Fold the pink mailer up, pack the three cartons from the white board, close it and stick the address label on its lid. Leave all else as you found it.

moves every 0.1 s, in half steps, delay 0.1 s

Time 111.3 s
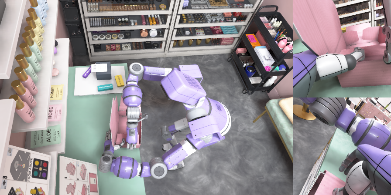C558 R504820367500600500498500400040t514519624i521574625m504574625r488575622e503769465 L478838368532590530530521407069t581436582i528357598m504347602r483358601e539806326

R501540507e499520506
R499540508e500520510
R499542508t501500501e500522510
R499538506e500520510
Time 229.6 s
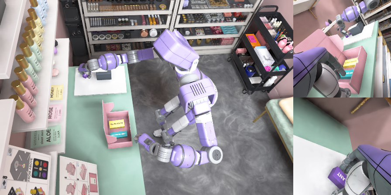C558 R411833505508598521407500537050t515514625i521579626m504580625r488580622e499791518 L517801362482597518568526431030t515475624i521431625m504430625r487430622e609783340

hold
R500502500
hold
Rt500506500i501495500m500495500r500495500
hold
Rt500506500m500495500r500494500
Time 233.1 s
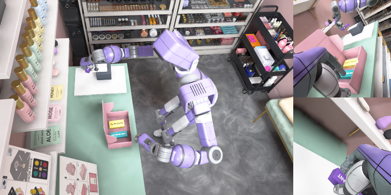C558 R422806496501597523400499508023t515527625i521565626m504564625r487563622e500787527 L517801362482597518567526431030t515475624i521431625m504430625r487430622e609784340

R594504425500436497500t500513497r501498499
R594508425500436497500
R595508424499434498500
R594508425498436497500
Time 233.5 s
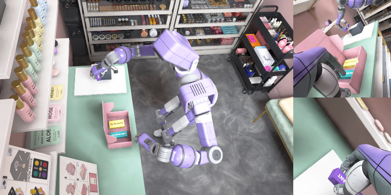C558 R442806479490597521408499460023t515527625i521566626m504564625r488563621e507792534 L517801362482597518567526431030t515475624i521431625m504430625r487430622e609783340

R594510425499436496500
R594510425499436498500
R597508423499434498500
R595508424499434498500
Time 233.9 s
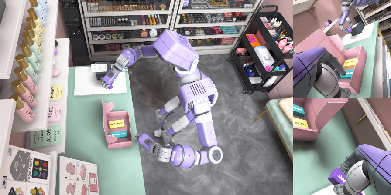C558 R462807462482597515437500422023t515527625i521565626m504564625r488563621e510794535 L517801362482597518568526431030t515475624i521431625m504430625r487430622e609783340

R591508425499436498500
R593508424499436498500
R591506425499436498500
R594506425499434498500t500511497i500494498m500496499r500499500
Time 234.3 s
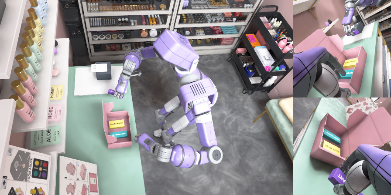C558 R482809445477597505481500402023t515527625i521565626m504564625r488563621e509797530 L517801362482597518568525431030t515475624i521431625m504430625r487430622e609783340

R583506434499442498500t500513497i500493498
R552504459499464498500
R519500485
R502500499t500511498i500494499
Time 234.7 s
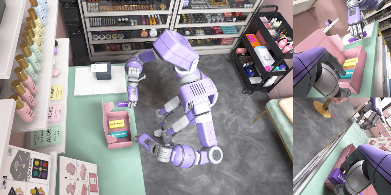C558 R499810431477597495522500402023t515527625i521565625m504564625r488563622e506799520 L517801362482597518568525431030t515475624i521431625m504430625r487430622e609783340

Rt500510498i500495499
hold
hold
R488506456
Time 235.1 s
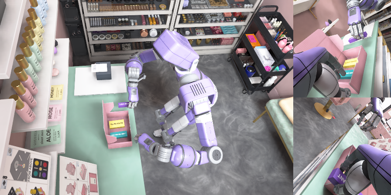C558 R499810431478597495522500402023t515527625i521566626m504564625r488563622e506799520 L517801362482597518568526431030t515475624i521431625m504430625r487430622e609783340

R477514413
R468518405
R461524419t500512497i500494499
R454532439t500513496
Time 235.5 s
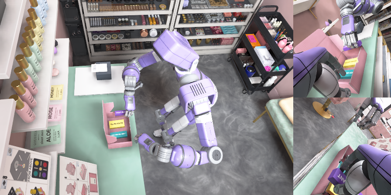C558 R493813415478598495522500402023t515527625i521566626m504564625r488563622e504800507 L517801361482597518568525431030t515475624i521431625m504430625r487430622e609783340

R454542458t500514496i499493498m500495498r500498499
R467556478t500513497
R487568493
R497556500i500493498r500499500
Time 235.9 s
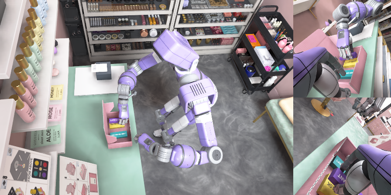C558 R485824407479598495522500402023t515527625i521565626m504564625r488563621e504800500 L517801362482597518568525431030t515475624i521431625m504430625r487430622e609783340

R500536503t500512498i500494499m500496499
R501514502t500510498i500496499m500497499
R500504500
Ri500495499
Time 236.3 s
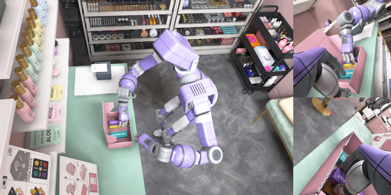C558 R485831407478597495522500402023t515527625i521566626m504564625r488563622e506803501 L517801362482597518568526431030t515475624i521431625m504430625r487430622e609783340

R500500500
Rt500508498i500496499
Rt500503500i500499500m500499500r500499500
Rt500499500i500501500m500501500r500501500
Rt500499500i500502500m500502500r500502500
Rt500498500i500502500m500502500r500503500
Rt500498500i500503500m500503500r500503500
Rt500495500i500505500m500505500r500507500
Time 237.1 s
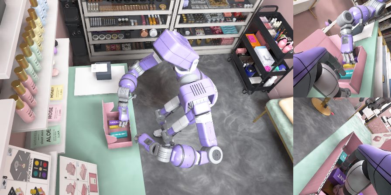C558 R485831407478597495522500402028t515524625i521568626m504567625r488566622e506803501 L517801362482597518568526431030t515475624i521431625m504430625r487430622e609784340

Rt500497500
Rt500499499i500501499
hold
hold
hold
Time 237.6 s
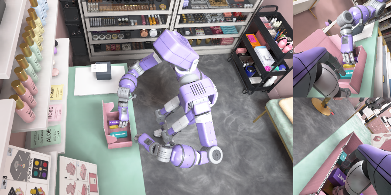C558 R485831407478597495522500402034t515522624i521571625m504571625r488572622e506803501 L517801362482597518568526431030t515475624i521431625m504430625r487430622e609783340

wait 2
R500494500
R499464498
R500432500
R520428509
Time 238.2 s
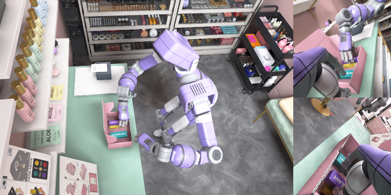C558 R485825407478597495522500402034t515522624i521571625m504571625r488572622e505802500 L517801362482597518568526431030t515475624i521431625m504430625r487430622e609784340

R546438522
R559454542
R557466562
R538478583
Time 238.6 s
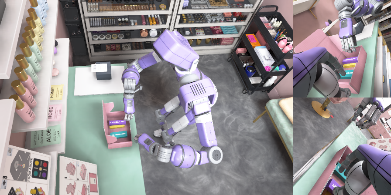C558 R495813414478597494522499402034t515522624i521571625m504571625r488572622e503800503 L517801362482597518567526431030t515476624i521431625m504430625r487430622e609783340

R518480593
R502452567
R495426532
R493446511
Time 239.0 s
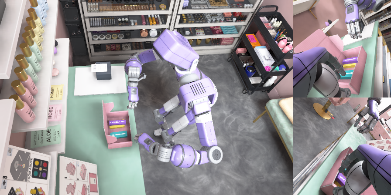C558 R498804430478597494522499402034t515522624i521571625m504571625r488572622e504798517 L517801362482597518567526431030t515475624i521431625m504430625r487430622e609784340

R497480502
hold
hold
B499501499
